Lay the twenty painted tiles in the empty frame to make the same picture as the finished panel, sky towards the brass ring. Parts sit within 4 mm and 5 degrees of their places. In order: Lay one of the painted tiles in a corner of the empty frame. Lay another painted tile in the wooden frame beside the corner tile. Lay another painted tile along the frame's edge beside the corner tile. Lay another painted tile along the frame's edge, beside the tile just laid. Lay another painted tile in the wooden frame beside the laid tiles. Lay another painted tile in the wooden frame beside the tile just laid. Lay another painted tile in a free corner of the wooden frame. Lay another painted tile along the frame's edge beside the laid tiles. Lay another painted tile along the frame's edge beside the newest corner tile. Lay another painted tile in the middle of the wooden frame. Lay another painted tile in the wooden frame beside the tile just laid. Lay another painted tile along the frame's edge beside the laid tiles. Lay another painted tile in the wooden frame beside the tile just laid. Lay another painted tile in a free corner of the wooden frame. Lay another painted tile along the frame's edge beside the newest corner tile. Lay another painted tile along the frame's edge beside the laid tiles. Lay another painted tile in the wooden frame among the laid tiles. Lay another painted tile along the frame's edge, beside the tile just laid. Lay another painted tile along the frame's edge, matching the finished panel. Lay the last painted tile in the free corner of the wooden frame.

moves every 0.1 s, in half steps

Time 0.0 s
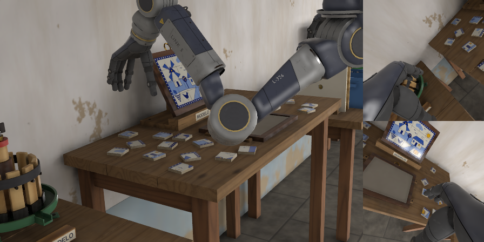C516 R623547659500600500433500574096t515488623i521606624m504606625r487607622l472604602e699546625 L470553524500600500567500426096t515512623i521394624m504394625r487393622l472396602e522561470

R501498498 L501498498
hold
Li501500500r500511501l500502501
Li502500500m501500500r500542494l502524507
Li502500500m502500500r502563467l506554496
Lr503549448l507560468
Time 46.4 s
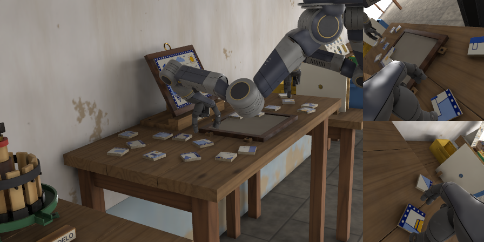C516 R617616767500600501514499599068t515505624i523588625m506589625r490540566l479539560e682588709 L514614635501600501413501450068t515494624i523412625m507412625r490460566l478461560e542574573

L478520469498506501500
L490512485
L499502496
hold
hold
hold
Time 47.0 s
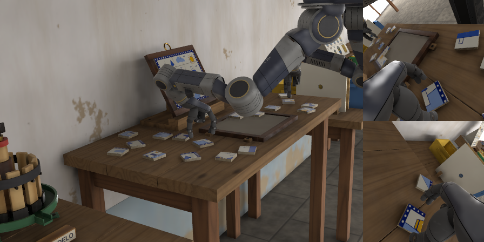C516 R617616767500600501514499599068t515505624i523588625m506589625r490540566l479539560e682588709 L511616631501600500412501453068t515495624i523412625m507412625r490460566l478461560e541573573

hold
L504500502
hold
hold
hold
L503520498
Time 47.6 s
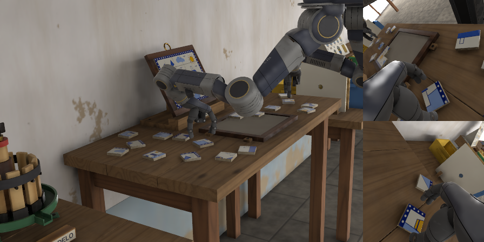C516 R617616767500600501514499599068t515505624i523588625m506589625r490540566l479539560e682588709 L511616632501600500412501453068t515495624i523412625m507412625r490460566l478461560e541573573

L508540497
L506540498
L503530498501500502500
L502514499
L502504499
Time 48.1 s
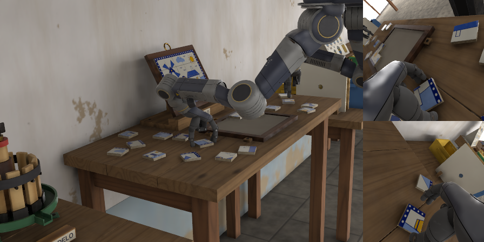C516 R617616767500600501514499599068t515505624i523588625m506589625r490540566l479539560e682588709 L512624631500600500412500453068t515495624i523412625m507412625r490460566l478461560e544576573

Lm499500501
Li501500500
Lt500495500i501504500m499504501
Lt500487500i500512500m500512500
L500504497500498500500i500512500
L500506497t500490500i500505500m500510500
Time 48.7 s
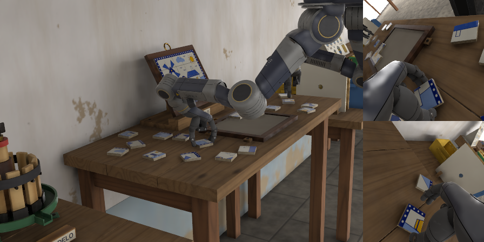C516 R617617767500600501514499599068t515505624i523588625m506589625r490540566l479539560e682588709 L512624631500600501412500452052t515489624i524421625m507421625r490460566l478461560e544576573

L502506499500500500500t501500500m500499500
Lt501489499i499505499m500504499r500500499l501500499
Lt501478497i499510499m499509498r500500497l501500497
Lt502470494i498514498m499513497
Lr500500497l501500497
Lt502470493i499516497m500515496r500500497
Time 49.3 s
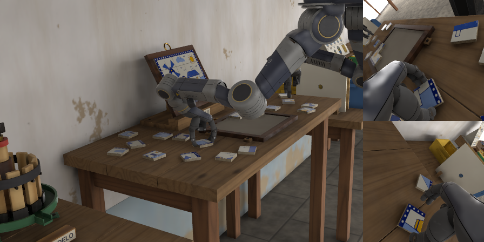C516 R617616767500600501514499599068t515505624i523588625m506589625r490540566l479539560e682588709 L512624631500600500412500453049t515486624i523422625m506422625r490460562l479461556e544576573

Lt502471494l500500498
Lr500500497l500500498
L503502500
L507486502498498501500r500499497l500499498
L515466509498492504500
L535454528495474509500t502472495i498515498m499514497l500499498e516512485
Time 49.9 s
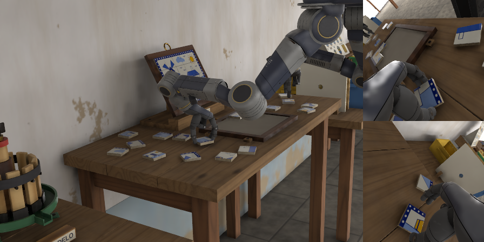C516 R616617767500600501514499599068t515505624i523588625m506589625r490540566l479539560e682588709 L513621632498600499413498450049t515486624i524422625m507422625r490459558l479460553e544576572

L557452549490458513500t502473495r499499498l500499498
L579456570487440516500i499514498
L596464585484426515500t502474495m500512497r500499499l500499499
L600476591485422510500i499513498r500498499
L598490591488420504500t502475495i499512498
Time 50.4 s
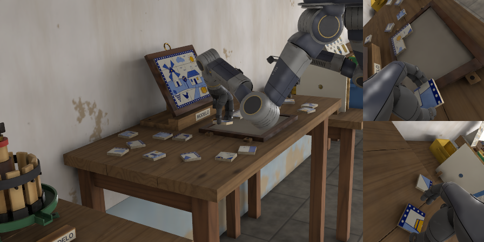C516 R617616767500600501515499599068t515505624i523588625m506589625r490540566l479539560e682588709 L534611652491598482456480412049t515487624i524423625m506423625r490458556l478458551e553585576

L596496589494420502500m500511497e519522553
L595498588498420501500t501476496e518518558
L596500585504420499500t501475496e523518564
L597502584510420500500m499512497e528516567
L596504582514418504500e528510574
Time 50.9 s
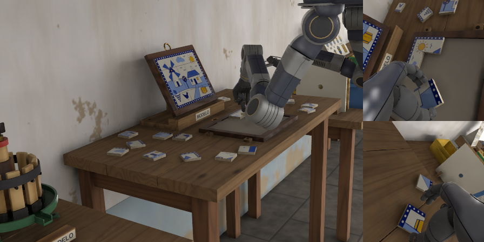C516 R617617767500600501515499599068t515505624i523588625m506589625r490540566l479539560e682588709 L562611677506598480529479407049t514487624i524423625m507423625r490457555l478458551e559590593

L593506579517420509500e529502584
L586512570518430514500t502474495i498513498e531496585
L574518558517442515500e532492579
L554520542514458512500
L531520524510474510500t503473495m500513497
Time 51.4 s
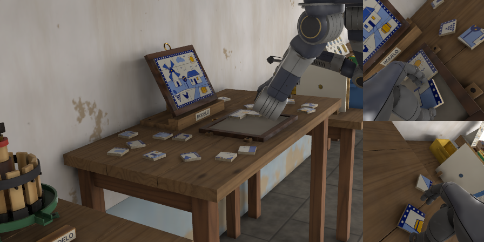C516 R617617767500600501515499599068t515505624i523588625m506589625r490540566l479539560e682588709 L583615695502600498579498438049t515487624i523423625m506423625r490457555l478458551e568589614

L515512509i499514498
L506504501503498500500
L500498497
hold
hold
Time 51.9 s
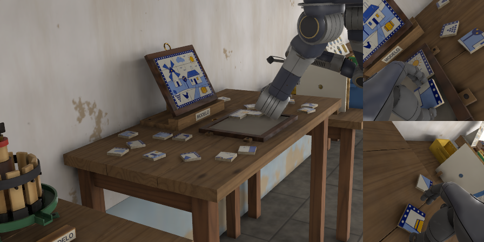C516 R617617767500600501514499599068t515505624i523588625m506589625r490540566l479539560e682588709 L585617697499600501582501443049t515487624i524423626m507423625r490457555l478458551e570589616

hold
Lt501474495i499513498m499512497
L501500494
hold
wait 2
L502510499500498500500
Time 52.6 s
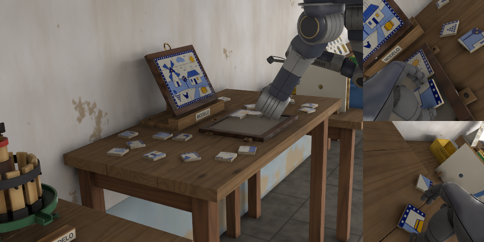C516 R617617767500600501514499599068t515505624i523588625m506589625r490540566l479539560e682588709 L585617697500600501582501442049t515487624i524423626m506423625r490457555l478458551e570590615

L502520499
L502518499
L502512499
L503506500
L505500503
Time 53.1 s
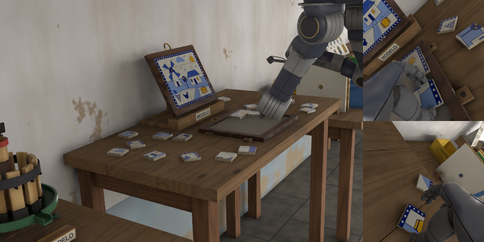C516 R617617767500600501514499599068t515505624i523588625m506589625r490540566l479539560e682588709 L585621697499600500582501443049t514487624i524423626m506423625r490457555l478458551e571590615

hold
hold
hold
Lt501487499i499506499m500506499
L502500499500498500500t500501500i500501500m500501500
L502498499502500503500t500501500i500499500m500499500
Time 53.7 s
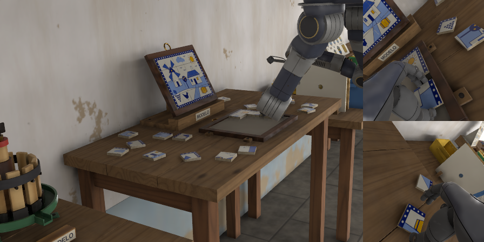C516 R617617767500600501514499599068t515505624i523588625m506589625r490540566l479539560e682588709 L586621698500600500583501444051t514489625i523423626m506422625r490457555l478458551e571590616

L502496496505502509500t500502500i500497500m500497500
L502492493510500515500t500502500i500496500m500496500
L501490492513500520500t500506500i500491500m500492500r500501502l500501501
L495492494514502517500i500492500m500492500r500502506l501503503
L487494503509500511500t501503500r500501504l500501504
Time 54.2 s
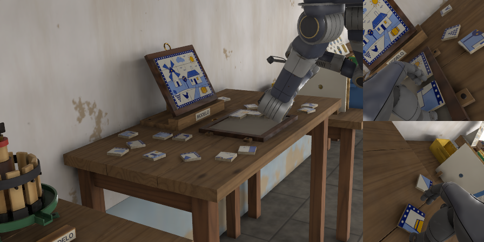C516 R617617767500600501514499599068t515505624i523588625m506589625r490540566l479539560e682588709 L585619697486599510581517444066t514495624i524414626m506414626r490458558l478460552e572592613

L479498512504500505500r500503504l500501503e487492506
L475500517r500502504l500499504
L478500515
L486500508t500498500
L492500503r500500502l500500501
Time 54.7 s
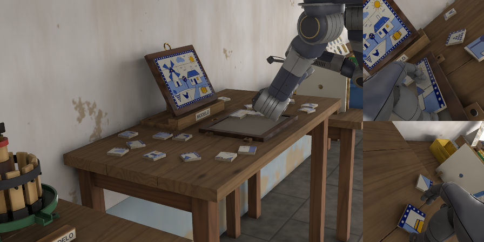C516 R617617767500600501514499599068t515505624i523588625m506589625r490540566l479539560e682588709 L580619701484598511580519444070t515497624i524412626m506412626r490461564l478459557e569590614

L499496498t501497500
L503484495r500499502l501502502
L504470492500500500500
L497466480495506494500t500499500l501501501
L486470460489514486500
